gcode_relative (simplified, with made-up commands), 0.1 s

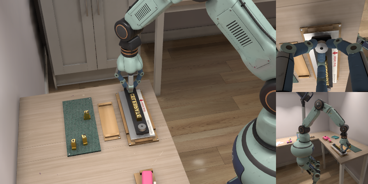R 427 -257 58, 0 1 -100, -94 34 0, 20, tips 0 -19 146, 16 9 145, -16 8 146. Base. Camera 320 775 922, 6 -76 -65, -100 -7 0

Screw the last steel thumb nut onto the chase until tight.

G91 G1 X1.0 Y-0.2 Z-0.1 A0.0 B-0.1 C7.6 S23.2
M100 (thumb) 0.0 -2.2 0.1
M100 (index) 1.1 1.2 0.1
M100 (middle) -2.4 0.9 0.1
